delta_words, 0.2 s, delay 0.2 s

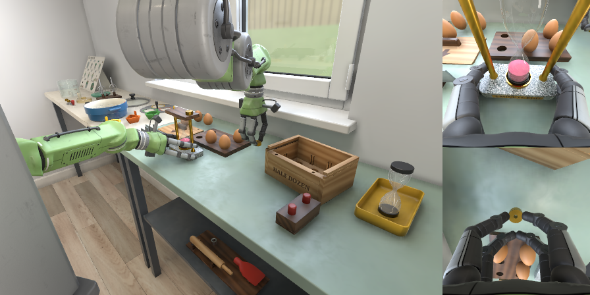R 96 326 749, 0 100 0, -62 0 -79, 19, tips 19 -18 146, 18 17 146, -18 5 143, -18 -7 142. L -159 360 792, 66 42 62, 69 0 -73, 102, tips 19 64 149, 18 -54 151, -18 -72 146, -18 80 143. Base. Camera 390, -2 43 90, 100 4 0

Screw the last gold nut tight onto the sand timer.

R left 1 up 93 ccw 22 close 14t500511497i500484495m500495498r500505498 L right 0 tipaway 0 close 15t500495501i500516501m500521505r500468509 B500500500
